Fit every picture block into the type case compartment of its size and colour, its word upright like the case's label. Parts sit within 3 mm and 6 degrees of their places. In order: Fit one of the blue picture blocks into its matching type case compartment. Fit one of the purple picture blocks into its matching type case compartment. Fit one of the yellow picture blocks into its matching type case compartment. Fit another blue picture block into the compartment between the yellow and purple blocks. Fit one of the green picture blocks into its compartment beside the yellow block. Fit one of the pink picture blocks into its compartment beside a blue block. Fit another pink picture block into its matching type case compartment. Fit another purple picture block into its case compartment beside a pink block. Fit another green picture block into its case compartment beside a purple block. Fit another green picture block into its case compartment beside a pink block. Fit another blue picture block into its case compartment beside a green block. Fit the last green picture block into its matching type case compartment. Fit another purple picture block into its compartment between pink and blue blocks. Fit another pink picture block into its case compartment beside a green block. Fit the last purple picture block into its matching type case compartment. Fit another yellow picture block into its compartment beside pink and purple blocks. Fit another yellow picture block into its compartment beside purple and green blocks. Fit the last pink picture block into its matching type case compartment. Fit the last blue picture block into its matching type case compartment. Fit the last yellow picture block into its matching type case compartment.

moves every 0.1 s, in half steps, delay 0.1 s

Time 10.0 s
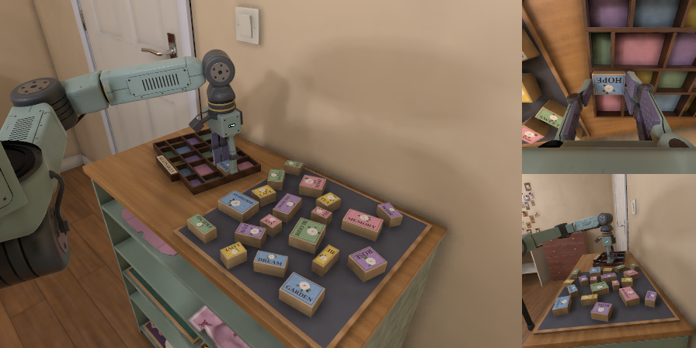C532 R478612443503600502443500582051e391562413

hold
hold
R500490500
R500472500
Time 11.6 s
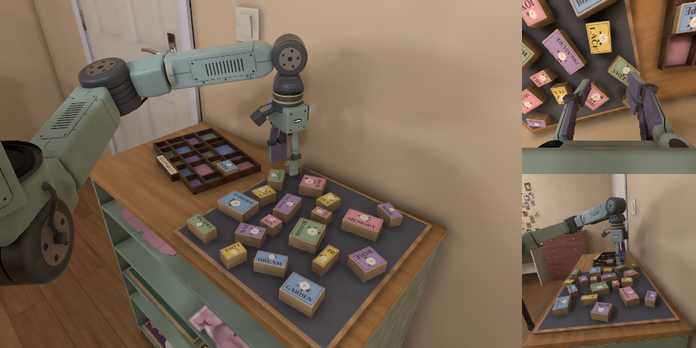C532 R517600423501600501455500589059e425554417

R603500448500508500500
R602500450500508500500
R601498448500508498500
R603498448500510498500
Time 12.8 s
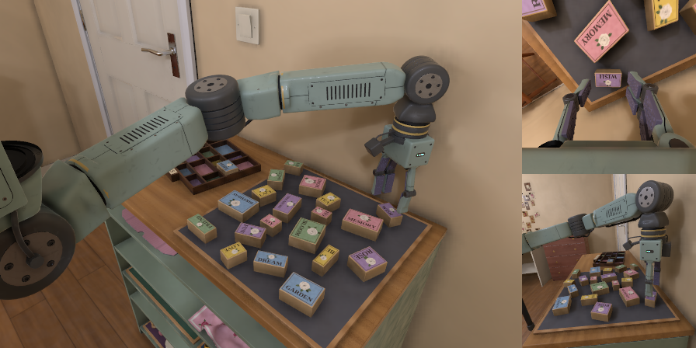C532 R570605395500600500470500595059e480556396

R502506502
hold
hold
hold
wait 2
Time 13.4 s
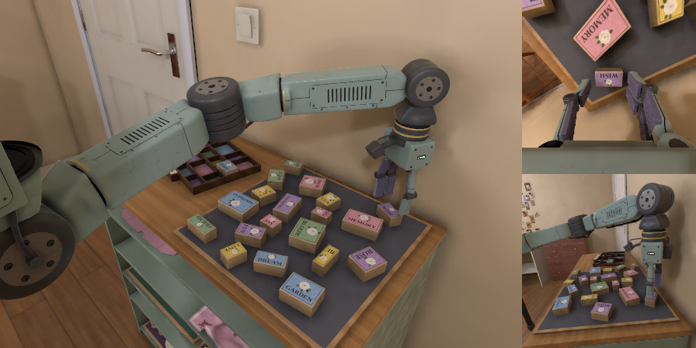C532 R570606396500600500470500595059e481557396

R498512498
R498522498
R500526500
R500520502
R500514500
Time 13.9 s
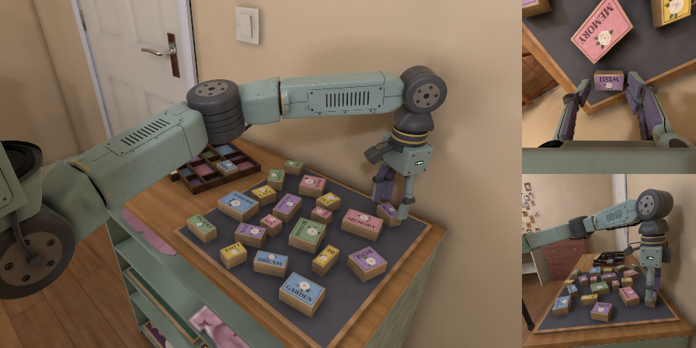C532 R570609395500600500470500595059e480558396

R500510500
hold
hold
R500500500500500500480
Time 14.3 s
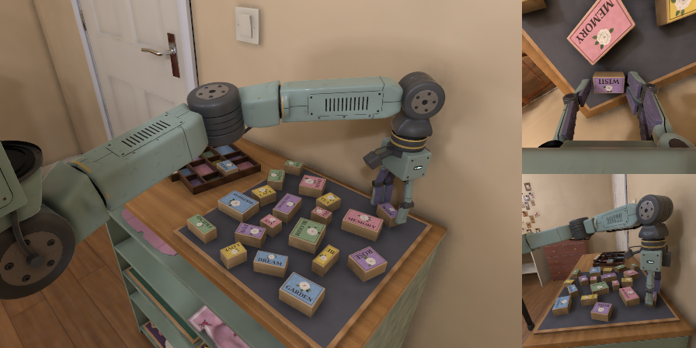C532 R570611395500600500470500595059e480559397

hold
hold
hold
hold
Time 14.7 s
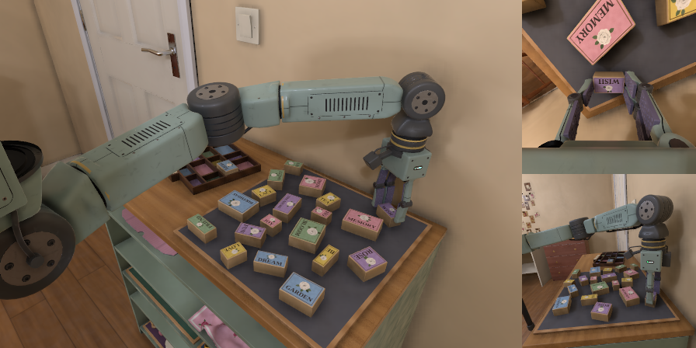C532 R570611395500600500470500595050e480559397

hold
R500496500
R500480500
R498462500
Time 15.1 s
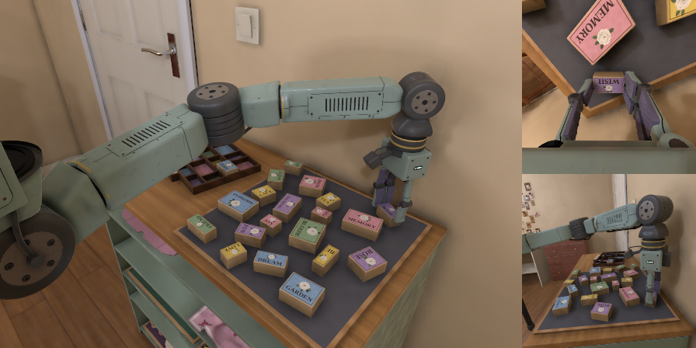C532 R570611395500600500470500595049e480559397

R490450502
R479448505500498500500
R454456515500496502500
R427466523500494502500
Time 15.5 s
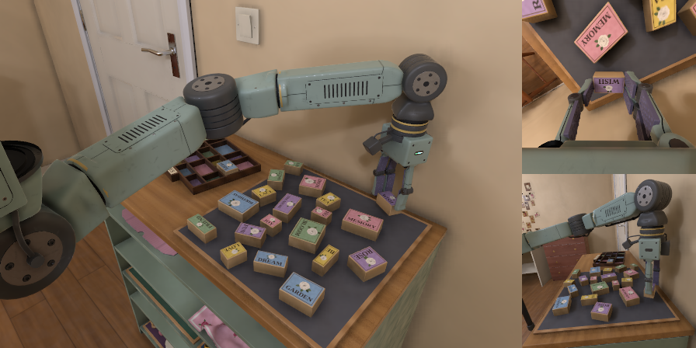C532 R568602396500600500470500595049e479555397

R404482530500492500500
R393494533498492500500
R389502533498492502500
R387502534498492502500
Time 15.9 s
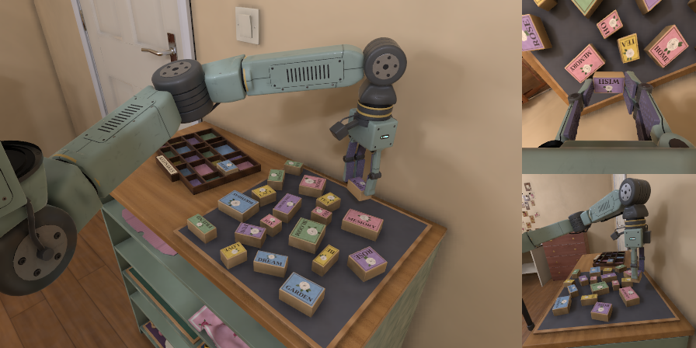C532 R551598401501600501465500594049e461552407

R386502532498492502500
R386500532498492502500
R391500533498492502500
R387500534498490500500
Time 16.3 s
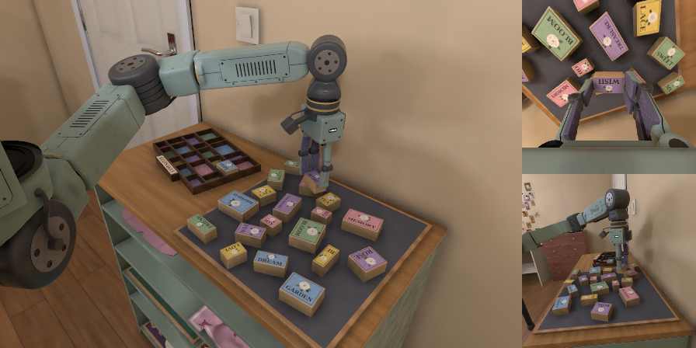C532 R528598408500600501460499592049e438552415

R387502534498490500500
R387502534498492502500
R387500534498492502500
R389500533498492502500
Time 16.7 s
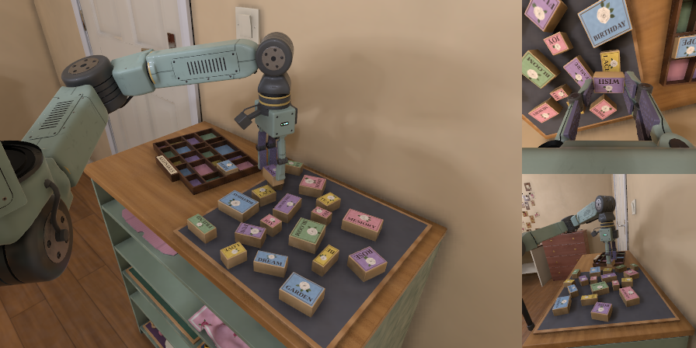C532 R504598415501600500454500589049e415553416

R391500533500492500500
R389502533500492500500
R391506533498492502500
R393512533498492502500
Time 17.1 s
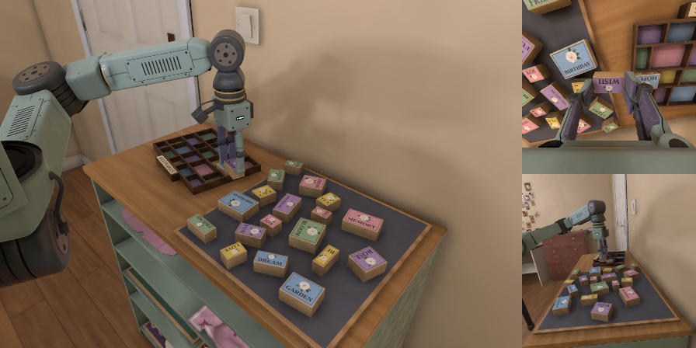C532 R479598423501600500449500586049e388556410

R406518528500492502500
R423520522500492500500e437512467
R452520515
R473518508
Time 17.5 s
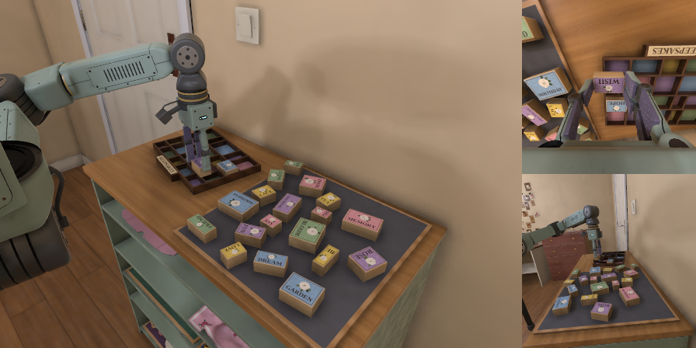C532 R462601428501600500444500583049e376559405

R490512502
R496508501500498502500
hold
hold
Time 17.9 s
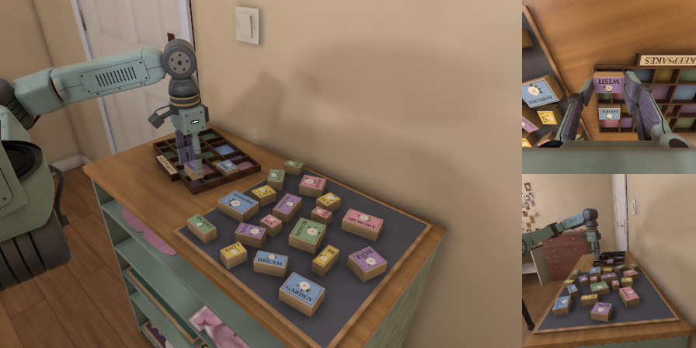C532 R458604429500600500444500583049e374560403

hold
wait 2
R500510500
R502520502
R502522502
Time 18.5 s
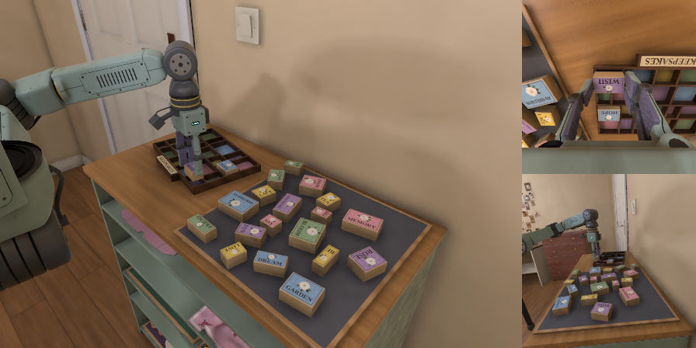C532 R459605429500600500443500582049e374560404

R500518500
R500518498
R500518500
R500516500
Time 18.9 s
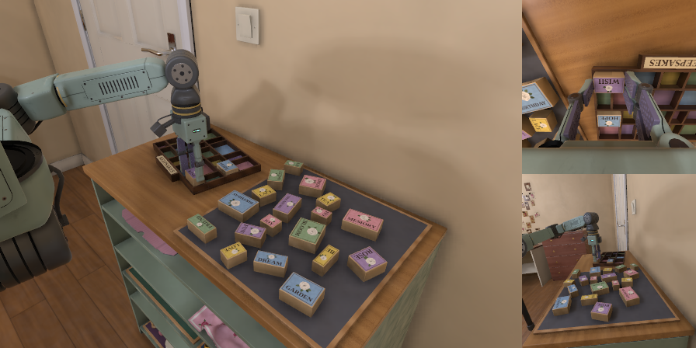C532 R459610429500600500443500582049e374563404

R500514500500500500510
R500508500500500500508
hold
hold
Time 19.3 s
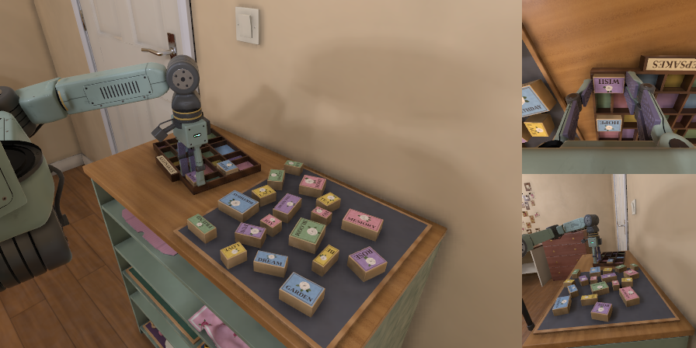C532 R459612429500600500443500582057e373564404

R500496500
R500482500
R500466498500500500484
R502458491
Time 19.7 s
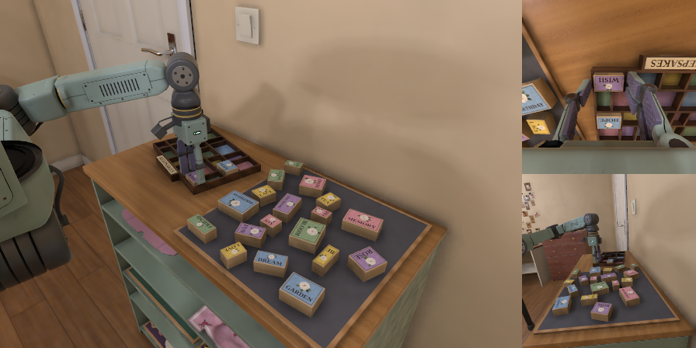C532 R459609429500600500443500582056e373563404

R510458479500502500500
R522466454
R533474429
R543486408500502500500
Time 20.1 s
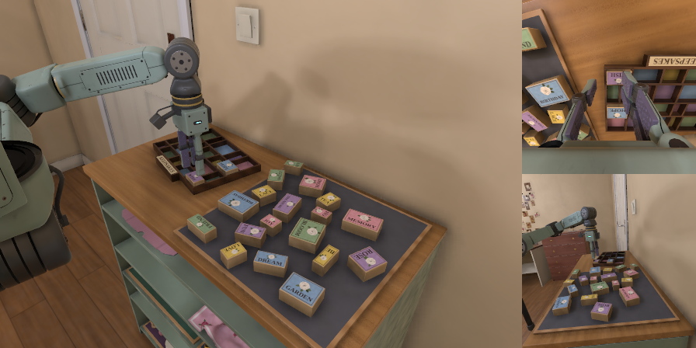C532 R462602423500600500444500583041e375559404

R547494399
R548498395
R549500392498502500500
R551500390498504498500
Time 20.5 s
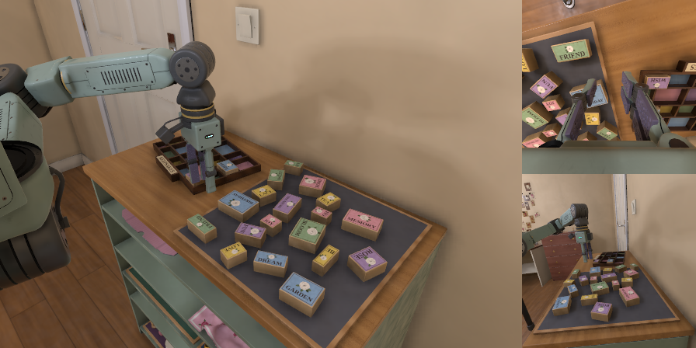C532 R471600402500600501445499583041e381554407

R551500390
R550504394e576466518
R548512397498502500500
R541516411
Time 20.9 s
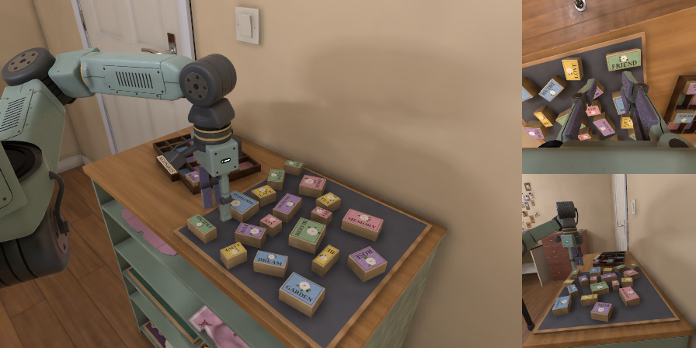C532 R481601380500600501446499584041e395548411

R534518425
R523518450498502498500
R514516472
R506510490
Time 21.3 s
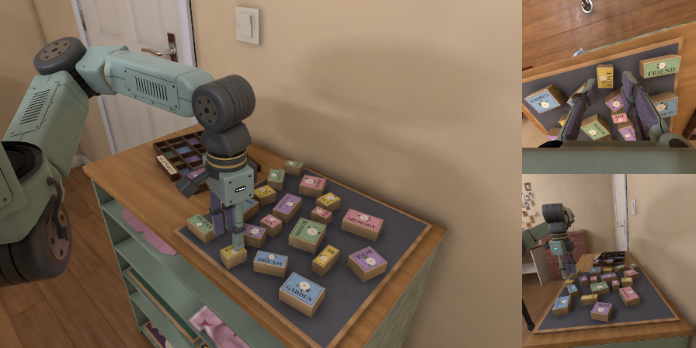C532 R487604366500600500447499585041e410544413

R502506498
hold
R500502500
hold
hold
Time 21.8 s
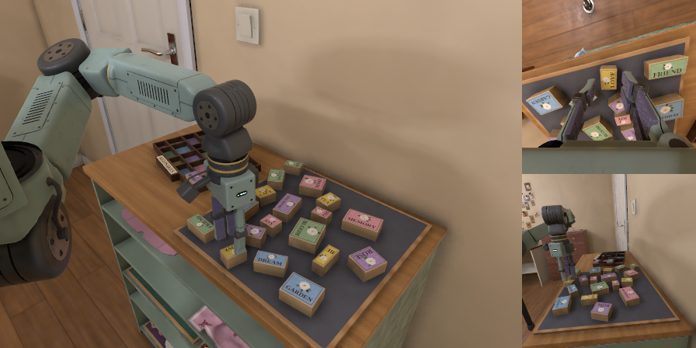C532 R488606365500600500447500585041e411545413

hold
R500512500500498500500
R500522500500496500500
R500526500
R500520500
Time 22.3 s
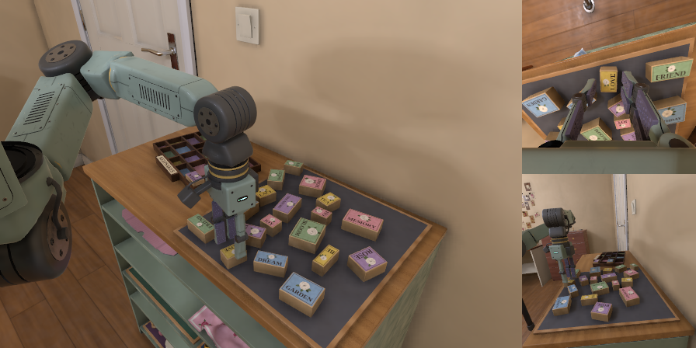C532 R488608365500600500446500584041e411545414

R500514500
R500508500500500500478
R500504500
hold
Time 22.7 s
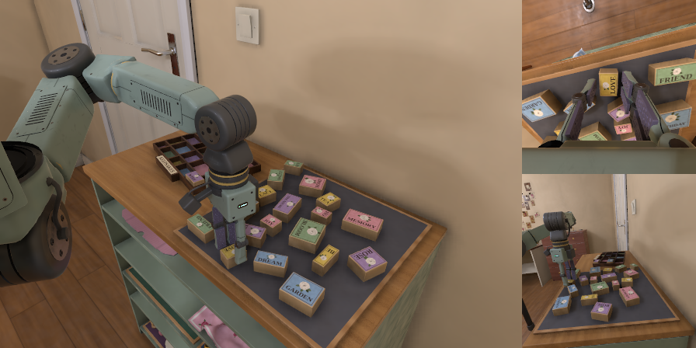C532 R488611365500600500446500584037e412547414

hold
hold
hold
R500496500
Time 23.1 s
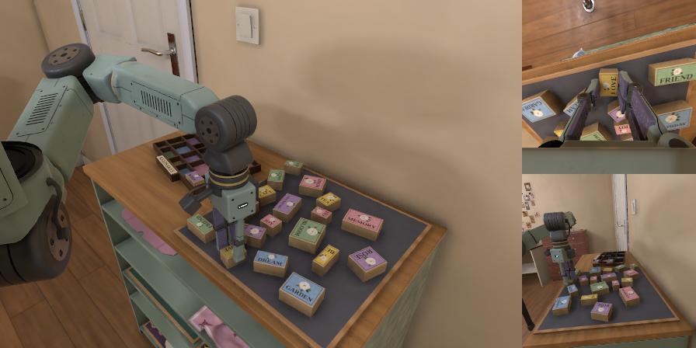C532 R488611365500600500446500584029e412547414

R500480500
R500462500500498500500
R495452507500494500500
R490450519500486500500
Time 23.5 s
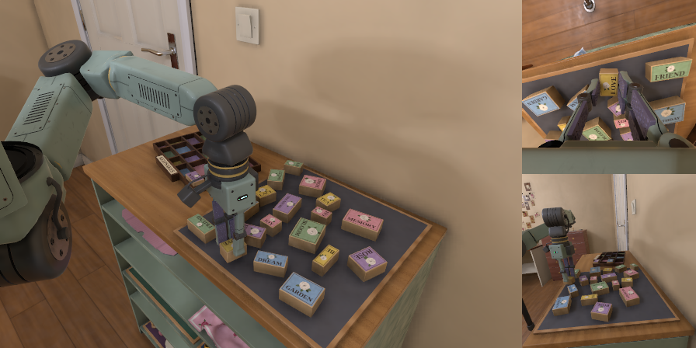C532 R488606365500600500445500584029e411545414

R477456542500472500500
R468468565500460500500e427486478
R457484583500454500500
R451494593500454502500
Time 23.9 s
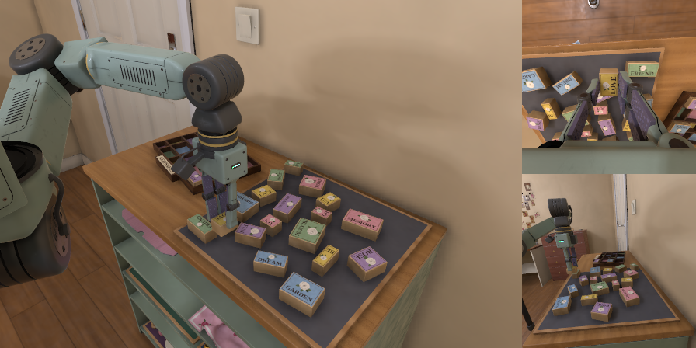C532 R482598375501600500428501570029e401542411

R448500596500454502500
R448500598502452502500
R448500598502452500500
R448500598502452500500
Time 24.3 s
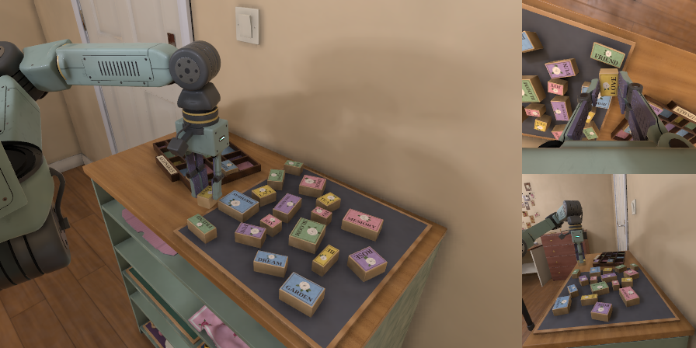C532 R472598395500600500409500542029e384545405

R448502598500454502500
R450500595500454502500e466494475
R450500595502454502500
R450500595502454502500
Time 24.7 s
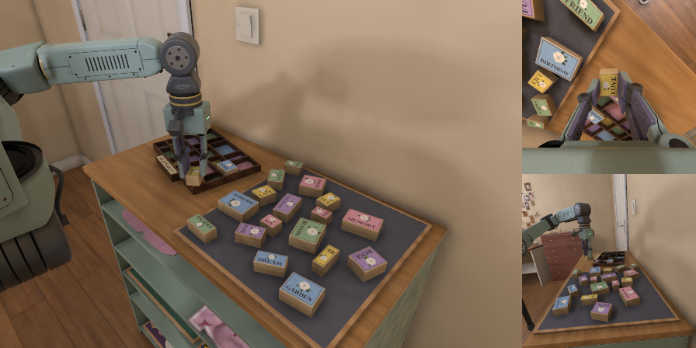C532 R462598415500600499400500510029e374546399

R448500598502452500500
R450502597502454500500
R452506597502454502500
R453512593502454502500
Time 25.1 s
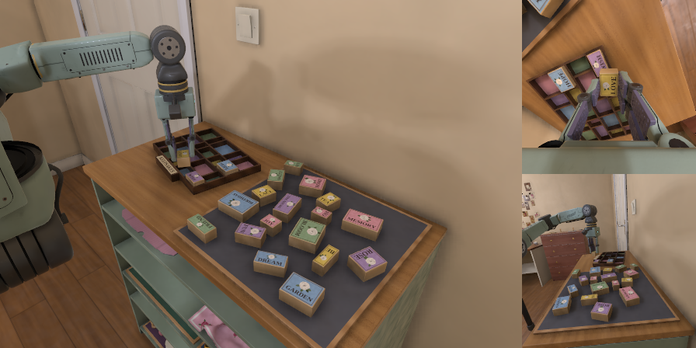C532 R451598436500600499403500476029e370546397

R459516581502456502500
R466520567502460500500
R479520544502472500500
R489518525502482500500
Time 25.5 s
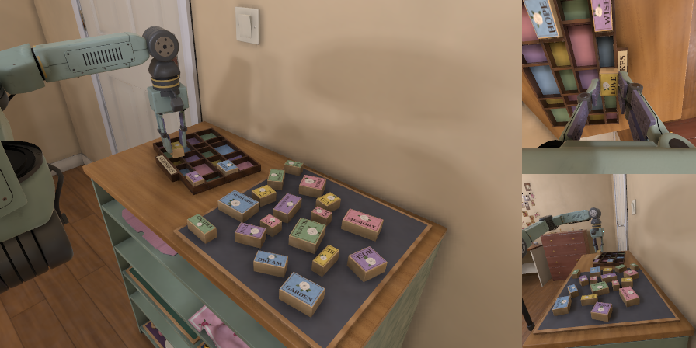C532 R443602452500600500415500448029e370547398

R498512509
R500506502
hold
hold
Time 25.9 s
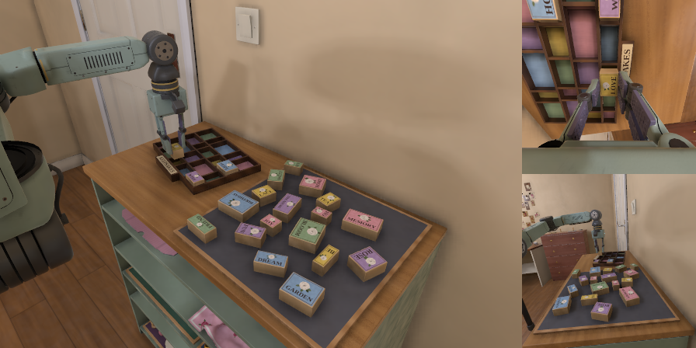C532 R442604454500600500417500444029e370548398

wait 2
R500512500
R500522500500498500500
R500524500
R500518500
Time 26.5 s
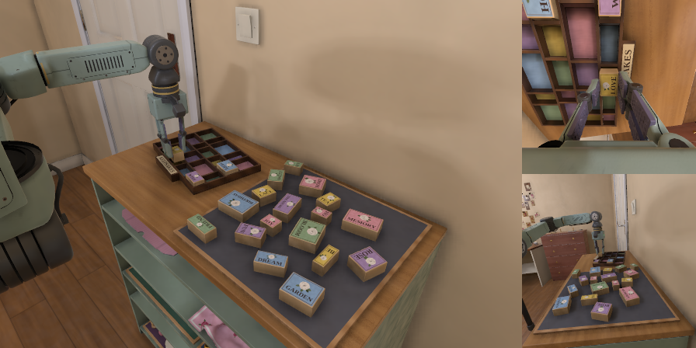C532 R442607454500600500418500443029e370549398

R500516500
R500518500
R500518500
R500514500500500500510
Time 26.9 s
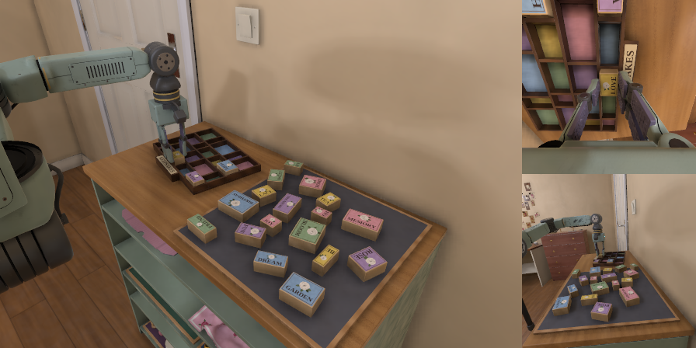C532 R442610454500600500418500443029e370551399

R500508500500500500508
hold
hold
R500496500
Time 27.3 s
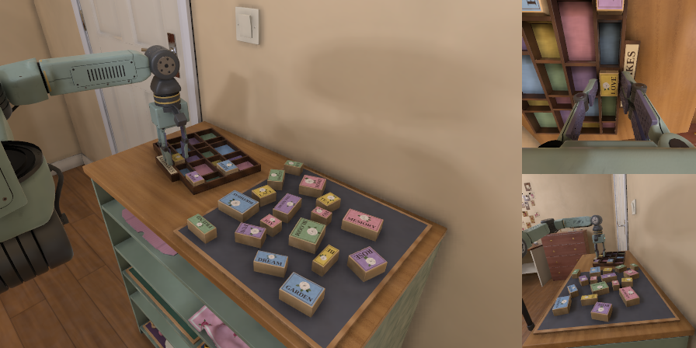C532 R442612454500600500418500443037e370552399

R500482500
R500466498500500500504
R505458493500498500500
R513458483500494500500
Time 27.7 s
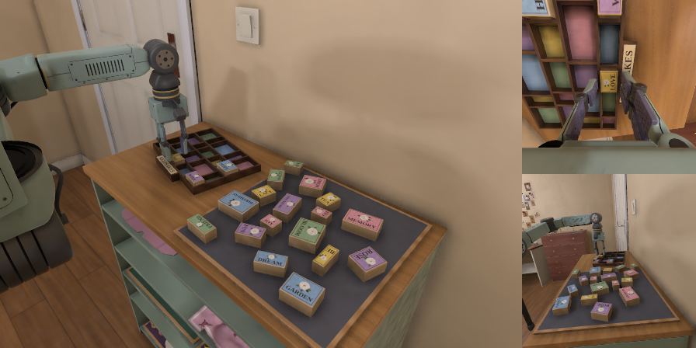C532 R442607453500600500418500443039e370550398

R528464461500490500500
R542474439498486502500
R556486420498482500500
R560494413500482500500
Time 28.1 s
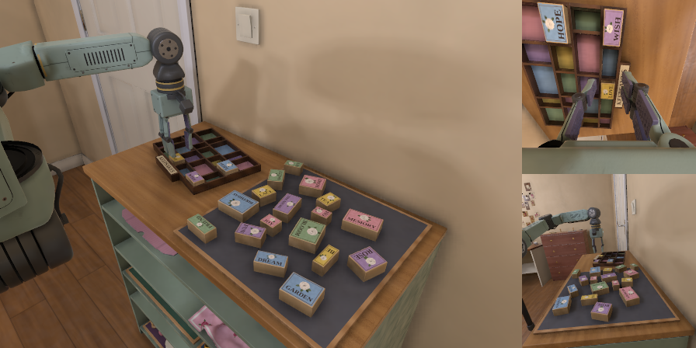C532 R449600444500600500423500436041e371545397

R561500408500482500500e514492507
R563500408500482500500e520504516
R565500405498482498500e527500519
R565500407498482498500e535490519
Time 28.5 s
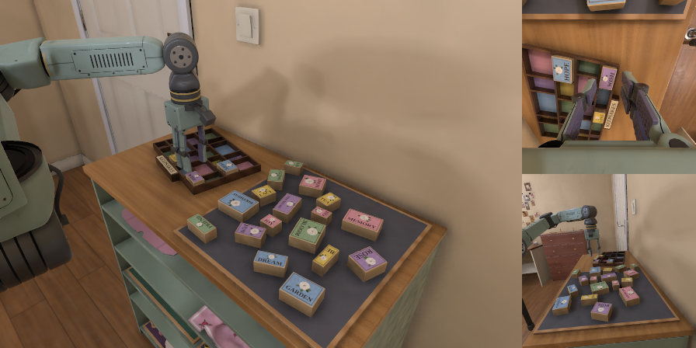C532 R461600425500600501432500427041e374543398

R565500407498482498500e542508530
R562500410498482500500e548506530
R564500410498482500500e556494528
R563498408500482500500e567504534
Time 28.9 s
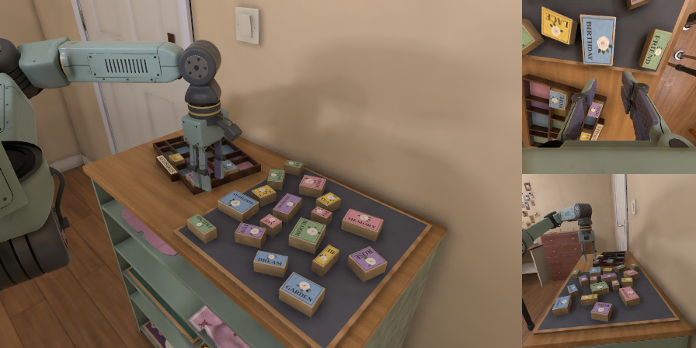C532 R474600406499600500442500418041e383543403

R565500405500482498500e573504533
R563502408500482498500e581506531
R565500407498480498500e593504528
R563500408498482500500e597494521
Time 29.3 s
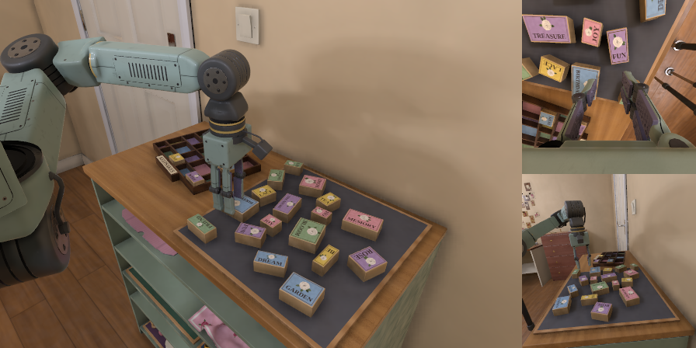C532 R487600386500600501453501412041e398542410

R563506408498482500500e604498517
R560512413500482498500e605508513
R554516422500482498500e594506505
R545518436500484498500e577496497
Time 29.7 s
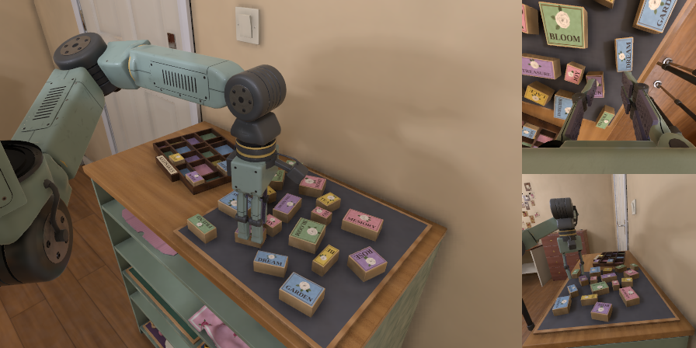C532 R501602366500600500467500406041e424542413

R530516458500488498500e551504499
R516514478e531516503
R505510493498498500500e514524507
R502506498e508526508
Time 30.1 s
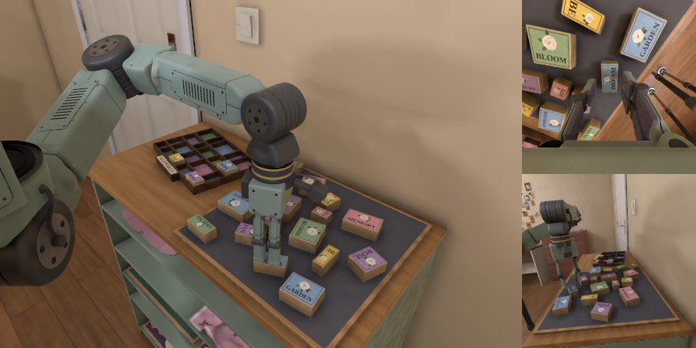C532 R505605360500600501472500404041e432543413

Re504522507
R500502500
hold
hold
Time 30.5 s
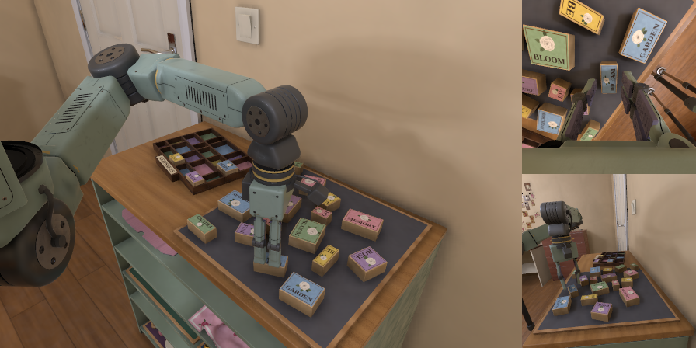C532 R505606360500600500472500404041e433547414

hold
R500510500
R500522500500498500500
R500526500
R500522500
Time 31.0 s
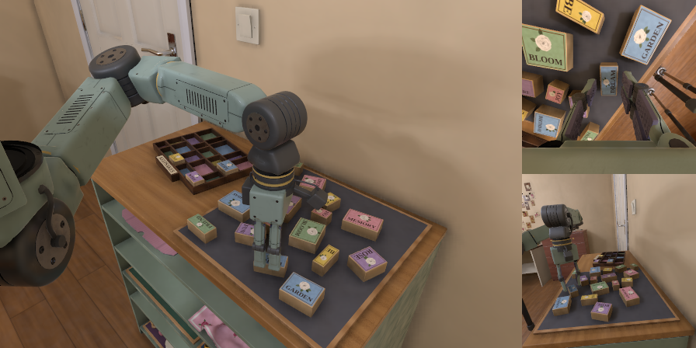C532 R505608360500600500473500404041e433548414

R500514500
R500508500
hold
R500502500
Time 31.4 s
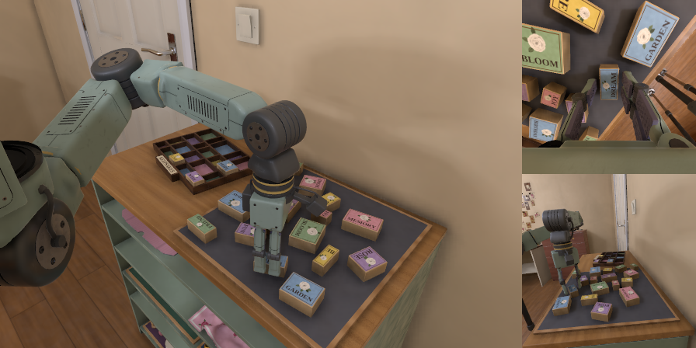C532 R505611360500600500473500404041e434549415

R500500500500500500478
hold
hold
hold
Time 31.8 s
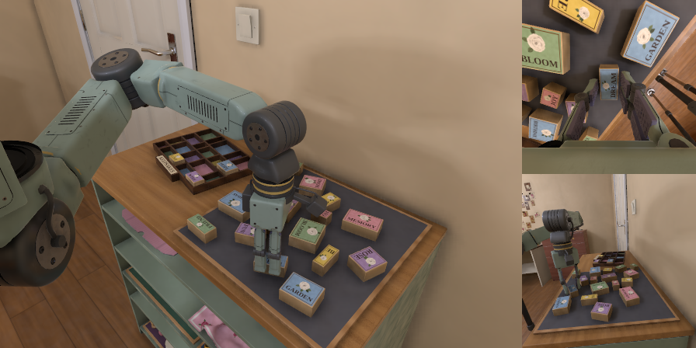C532 R505611360500600500473500404032e434549415

hold
hold
R500498500
R500482500
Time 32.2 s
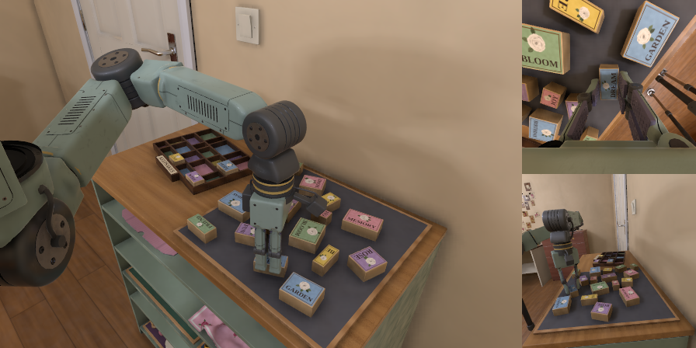C532 R505611360500600500473500404029e434549415

R500462502
R495450507500504500500
R487450517500506500500
R474456539500512500500
